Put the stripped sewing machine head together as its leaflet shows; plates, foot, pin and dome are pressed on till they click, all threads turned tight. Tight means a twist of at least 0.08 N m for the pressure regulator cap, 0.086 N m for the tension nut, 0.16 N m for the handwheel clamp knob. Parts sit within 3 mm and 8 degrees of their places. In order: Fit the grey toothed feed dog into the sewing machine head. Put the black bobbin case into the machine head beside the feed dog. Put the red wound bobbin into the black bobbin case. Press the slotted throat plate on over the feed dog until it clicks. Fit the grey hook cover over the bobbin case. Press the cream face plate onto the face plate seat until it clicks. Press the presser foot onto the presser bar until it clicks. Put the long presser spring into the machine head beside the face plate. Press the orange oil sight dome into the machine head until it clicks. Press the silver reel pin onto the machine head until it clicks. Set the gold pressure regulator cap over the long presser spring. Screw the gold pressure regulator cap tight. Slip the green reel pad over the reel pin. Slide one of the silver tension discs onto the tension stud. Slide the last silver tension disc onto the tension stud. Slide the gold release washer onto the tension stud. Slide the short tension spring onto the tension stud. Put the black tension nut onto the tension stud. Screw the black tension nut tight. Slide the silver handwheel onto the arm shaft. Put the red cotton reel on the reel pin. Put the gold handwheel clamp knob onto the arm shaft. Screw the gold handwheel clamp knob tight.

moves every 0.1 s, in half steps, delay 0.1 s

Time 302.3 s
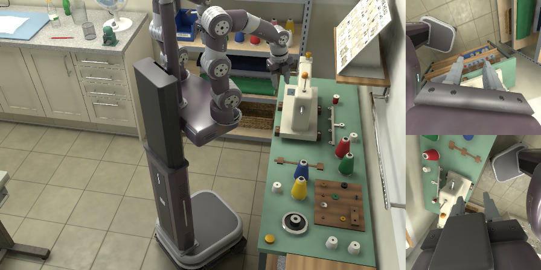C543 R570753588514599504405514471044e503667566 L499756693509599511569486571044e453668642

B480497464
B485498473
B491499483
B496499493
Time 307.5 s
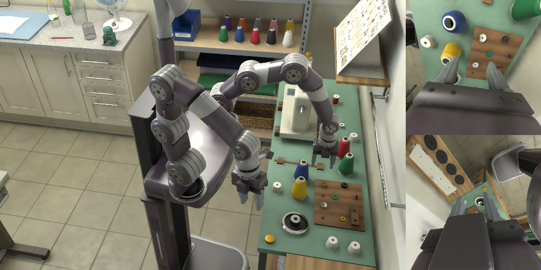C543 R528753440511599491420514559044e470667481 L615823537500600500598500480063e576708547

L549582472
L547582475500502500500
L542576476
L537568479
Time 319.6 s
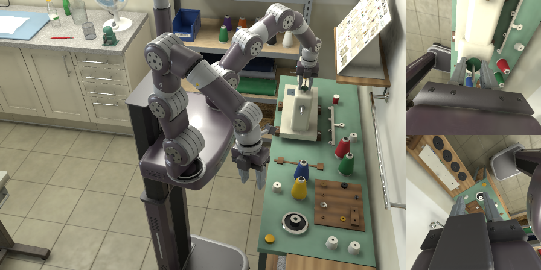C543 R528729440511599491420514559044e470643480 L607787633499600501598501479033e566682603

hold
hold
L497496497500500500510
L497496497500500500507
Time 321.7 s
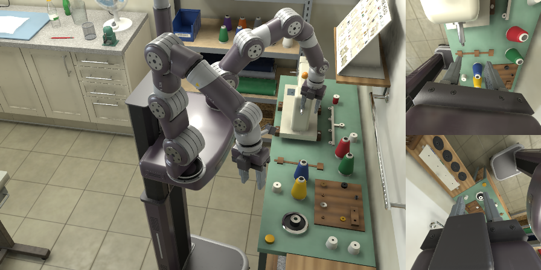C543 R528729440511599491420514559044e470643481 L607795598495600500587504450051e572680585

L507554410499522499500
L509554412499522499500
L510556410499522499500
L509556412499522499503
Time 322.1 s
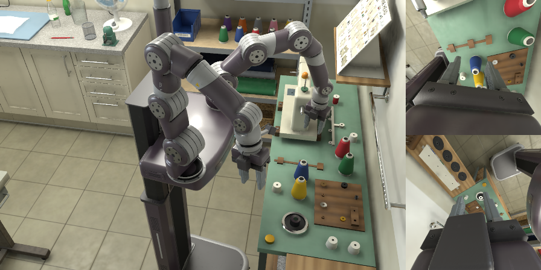C543 R528729440511599491420514559044e470643481 L609807579495600501577504436055e578688574

L508554413499524499500
L508554413499524499500
L509556412497522497500
L507556410497522497500
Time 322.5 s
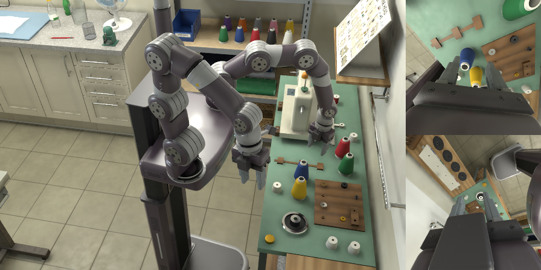C543 R528729440511599491420514559044e470643481 L611821557495600501563504422058e584702557

L507556410498524496500
L506554412498522496500
L505556410498522496500
L506556412497524497500
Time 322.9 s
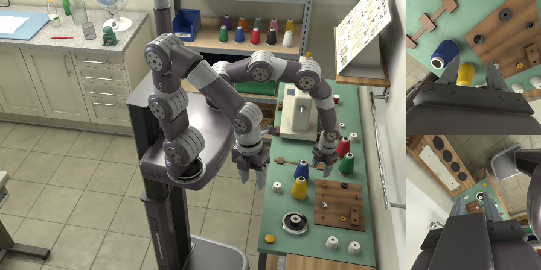C543 R528729440511599491420514559044e470643481 L613834538497600502549503413058e584715543

L505552416497522497500
L503546425498520496500
L502534443498514496500
L501522463497510497500
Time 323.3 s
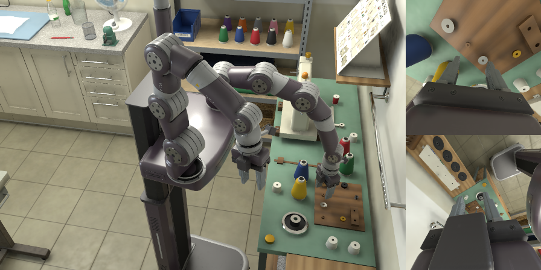C543 R528729439511599491420514559044e470643481 L614845521498600502534502406058e581728533

L500512479497506497500
L501506487
L501502493499502499500
hold
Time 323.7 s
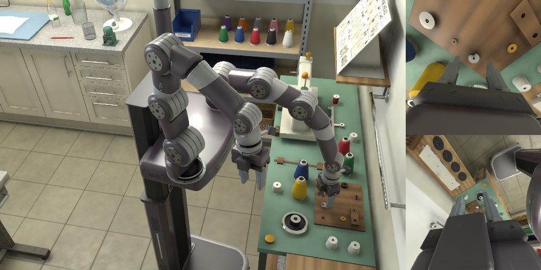C543 R528729439511599491420514559044e470643481 L614848516500600501531501405058e580731531

hold
hold
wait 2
L499498504
hold
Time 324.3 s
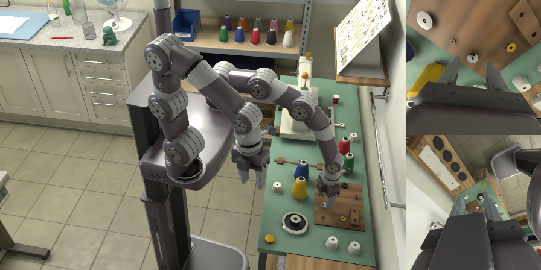C543 R528729439511599491420514559044e470643481 L614848516500600500530500405058e580731531

hold
hold
L499510501500500500488
L499522501500500500484
L499526501
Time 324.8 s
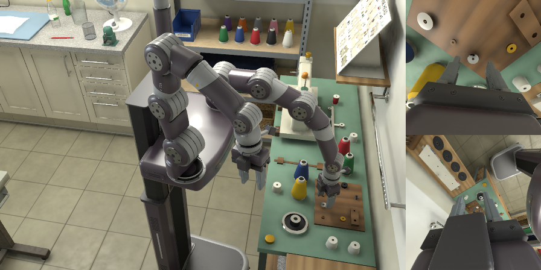C543 R528729439511599491420514559044e470643481 L614850517499600501530501405042e580734532

L497526503
L499522501
L499514501
hold
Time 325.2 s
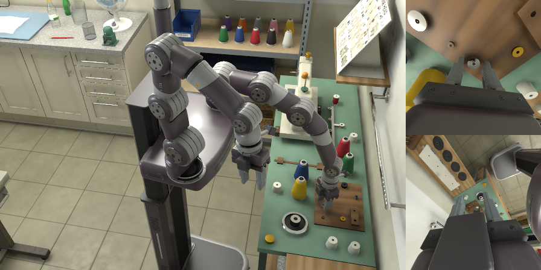C543 R528729439511599491420514559044e470643481 L614855517499600501530501405042e579739532

hold
hold
L500498500500500500460
L500498500500500500460
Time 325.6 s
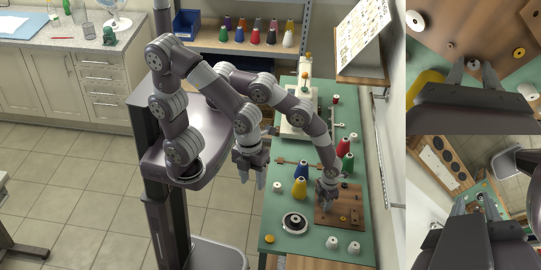C543 R528729439511599491420514559044e470643481 L614856517499600500530501405040e579740532

L499498501500500500460
hold
L499494501
L499486501
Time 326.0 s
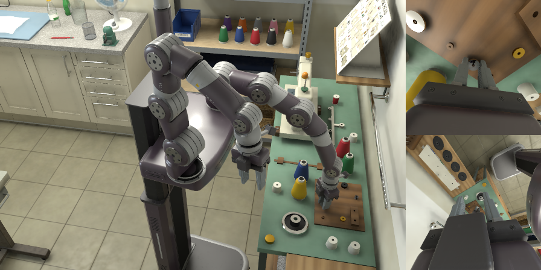C543 R528729439511599491420514559044e470643481 L614856517499600501530501405025e579740532

L497478500
L497474500
L499478501
L499484501
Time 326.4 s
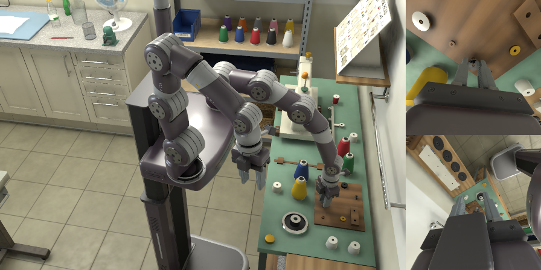C543 R528729439511599491420514559044e470643481 L614851517500600500530501405025e580735532

L500490500
hold
L499496501
hold
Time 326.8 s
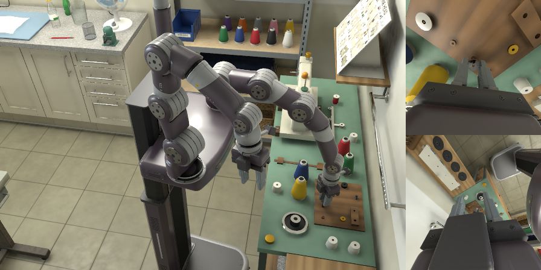C543 R528729439511599491420514559044e470643481 L614850517499600501530501405025e580733532

hold
L501490511500500497500
L504480525499500492500
Re501502499 L510464546498502487500e515446522
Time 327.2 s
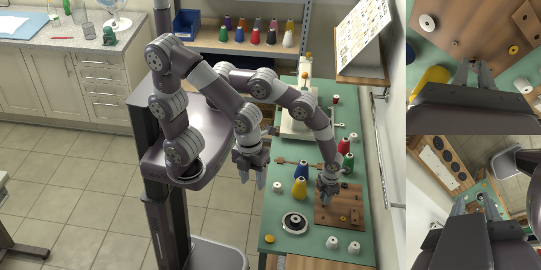C543 R528729439511599491420514559044e470643481 L615848519502600500530499405025e581730533

L515450564497504482500
L517438577496504478500
L516434584496504478500
Re503500497 L515430586496506478500e484434569
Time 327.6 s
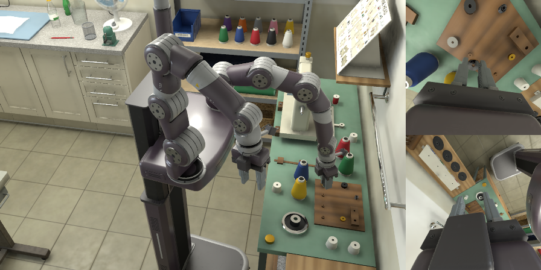C543 R528729439511599491420514559044e470643481 L618835535518598496526491404025e583713544

Re503500497 L514430584497504476500e462446573
L512430586496504475500e458448575
L509430586496504475500
L511428584497504476500
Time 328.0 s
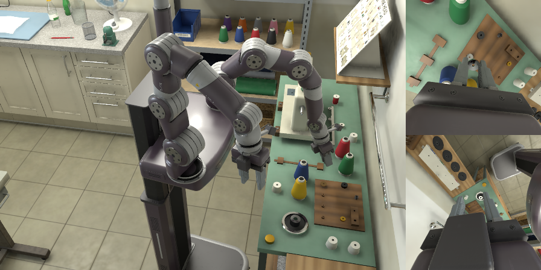C543 R528729440511599491420514559044e470643481 L621822551534594492521484404025e578704556

L511428584497504476500
L508428585496504475500
L505428585496504475500
L505428585497504476500
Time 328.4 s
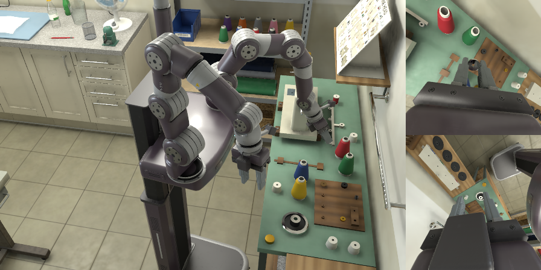C543 R528729440511599491420514559044e470643480 L623807569550586487514477404025e571692571

L504426586497504476500
L502428585496502475500
L501430586497502473500
L500432588498504475500
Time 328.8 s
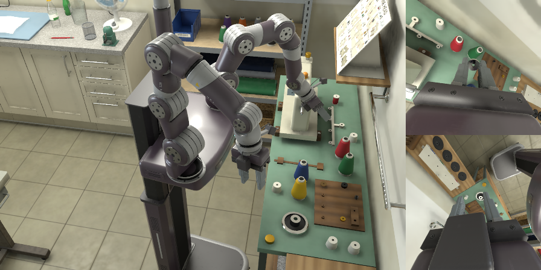C543 R528729440511599491420514559044e470643480 L623789590567572483506472404025e561682589

L497434588498504475500
L493438590496502475500
L490438593496502475500
L487444596498502475500
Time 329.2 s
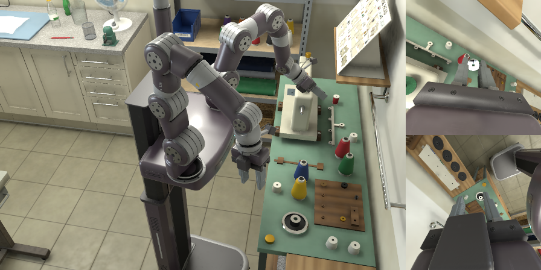C543 R528729440511599491420514559044e470643480 L622775610579558479498469405025e553679602

L484450596498502475500
L480456598497502476500
L476462599499502477500
L472468601499500477500
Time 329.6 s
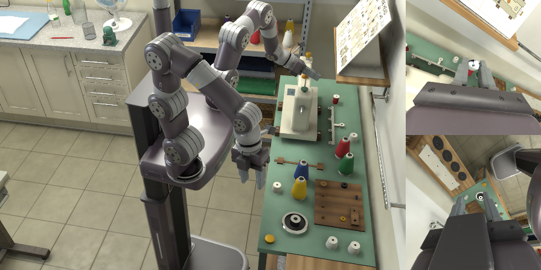C543 R528729440511599491420514559044e470643480 L619767628586545477491468406025e547681611

L468472600499500477500
L465476600499500477500
L463480599499500477500
L462482597500498479500
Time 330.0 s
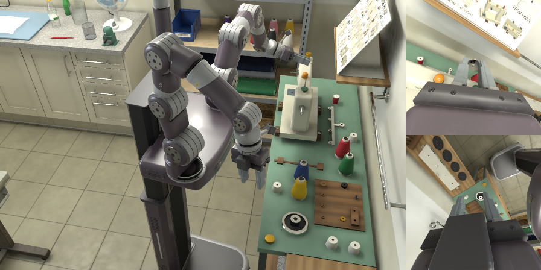C543 R528729440511599491420514559044e470643480 L610761654593527475484469406025e538692627

L460482596500498479500
L459482597500498479500
L456484598499496477500
L454484588499496480500
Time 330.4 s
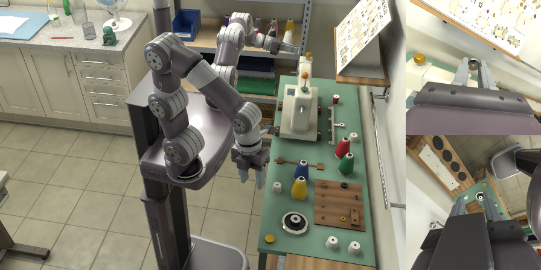C543 R528729440511599491420514559044e470643480 L601758676596513476480471406025e530708637

L456484576500496482500
L467486559500496484500
L477490538501496487500
L486492522
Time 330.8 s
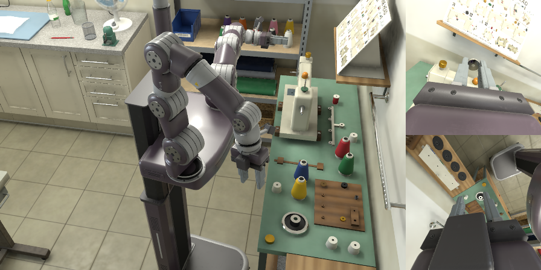C543 R527729440511599491420514559044e470643480 L593756689597503477479473406025e525720641

L494494510500498494500
L499496504500498497500
hold
hold
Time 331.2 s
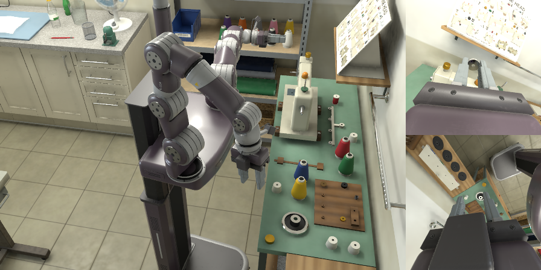C543 R528729440511599491420514559044e470643480 L592755691598500479479473406025e524726642

hold
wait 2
L501496493
hold
hold
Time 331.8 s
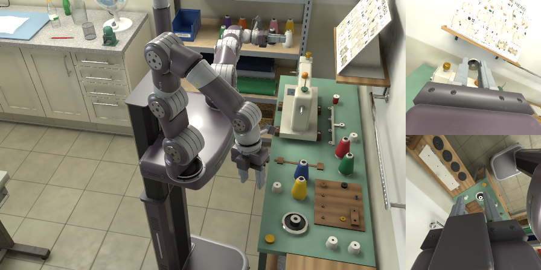C543 R528729440511599491420514559044e470643480 L592755691598500479480473406025e524725642

L501498496
hold
hold
R500504497 L500502497
R500512497e500514500 L500512497e500512503
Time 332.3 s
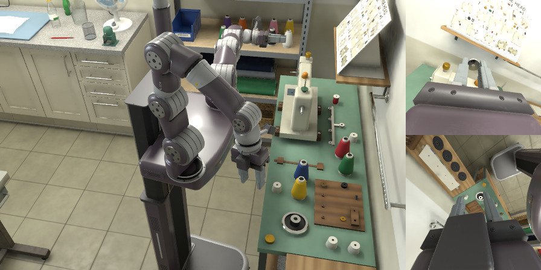C543 R528729440511599491420514559044e470643480 L592755691598500479479473406025e524725642

R500524497e499528501 L500522497e500524503
R500534497e499538501 L500532497e500536500
R500542497e501538499 L500540497e500544500
R500550497e503538497 L500548497e500552500
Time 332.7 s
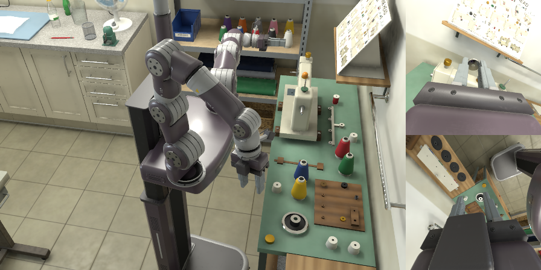C543 R527736440511599491420514559044e470648480 L592761691598500479480473406025e524730642

R500544497e501538499 L500540497e500548500
R500540497e500540500 L500538497e500542500
R501538496e500540500 L500536497e500540500
R500540497e500540500 L501538496e500544500
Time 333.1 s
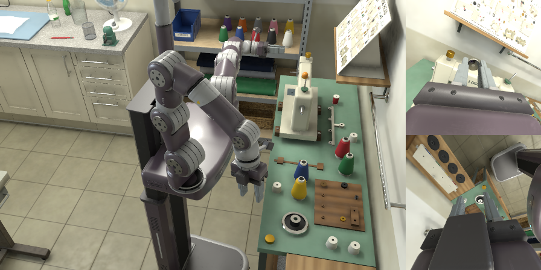C543 R527745440511599491420514559044e471656480 L592771691598500479479473406025e524740642

R500538497e499540501 L500534497e500540500
R500540497e500540500 L500538497e500542500
R500538497e500540500 L500538497e500542500
R500538497e500538500 L500536497e500542500
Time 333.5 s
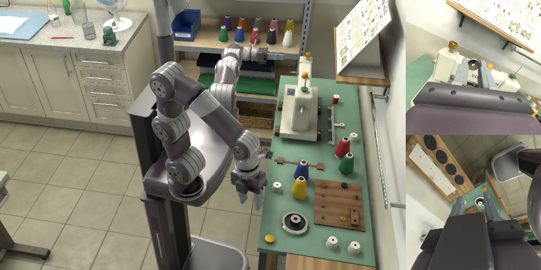C543 R527754440511599491420514559044e471665480 L592780691598500479480473406025e524749642

R500538497e500538500 L500534497e500540500
R500536497e499538501 L500532497e500538500
R500536497e499538501 L500534497e500540500
R500536497e499538501 L500534497e500538500
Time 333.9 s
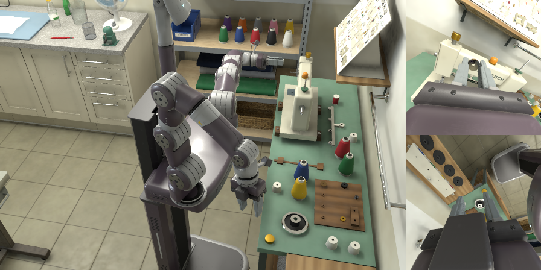C543 R527762440511599491420514559044e471673480 L592788691598500479480473406025e524757642

R501540499e500538500 L500538497e500540500
R501536499e500538500 L500534497e500538500
R500536497e499538501 L500534497e500538500
R500538497e499538501 L500534497e500540500
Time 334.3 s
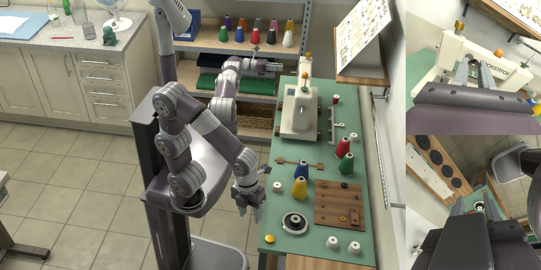C543 R528771440511599491420514559044e471682480 L592796691598500479480473406025e524765642

R500538497e500538500 L500536497e501542499
R500532497e497538503 L500530497e500534500
R500522497e495536503 L500520497e500524500
R500510497e496520502 L500508497
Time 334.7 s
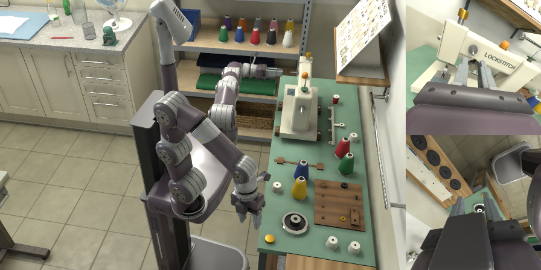C543 R528779440511599491420514559044e470692480 L592804691598500479480473406025e524774642

hold
hold
hold
hold
L501498499
